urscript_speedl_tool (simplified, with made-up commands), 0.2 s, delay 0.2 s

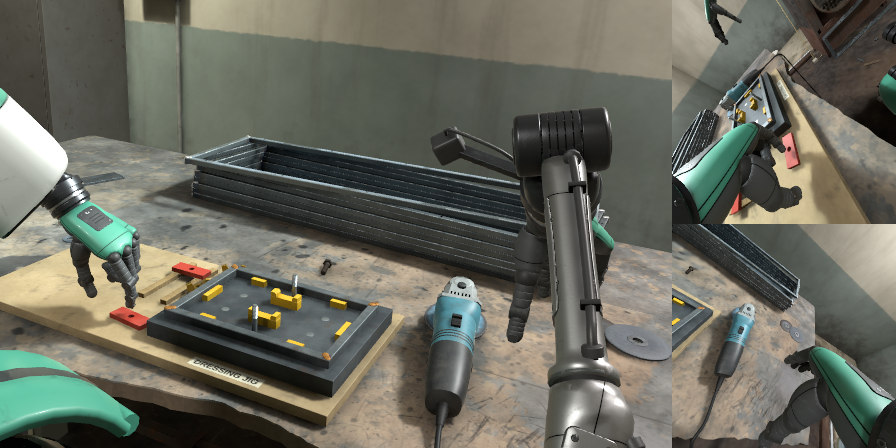R 226 297 583, -1 100 1, 56 0 83, 96, tips 15 -12 123, 21 106 124, 4 106 125, -13 107 122, -28 104 102. L -303 450 841, 6 99 13, -93 1 37, 36, tips 15 -11 124, 15 -81 125, 7 -44 75, -10 -41 66, -21 -39 59. Base. Camera 500, 2 35 94, 100 -7 0

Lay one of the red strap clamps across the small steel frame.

right: speedl(in_tool([0.000, 0.000, 0.000, 0.00, 0.00, 0.00]), a=5)
right: rq_move(0)
right: set_thumb([0.000, 0.000, 0.000])
right: set_index([0.000, 0.000, 0.000])
right: set_middle([0.000, 0.000, 0.000])
right: set_ring([0.000, 0.000, 0.000])
right: set_little([0.000, 0.000, 0.000])
left: speedl(in_tool([0.004, -0.023, -0.011, -0.07, 0.10, -0.95]), a=5)
left: rq_move(158)
left: set_thumb([0.000, 0.000, 0.000])
left: set_index([0.000, 0.000, 0.000])
left: set_middle([0.000, 0.000, 0.000])
left: set_ring([0.000, 0.000, 0.000])
left: set_little([0.000, 0.000, 0.000])
set_base([0.000, 0.000, 0.00])
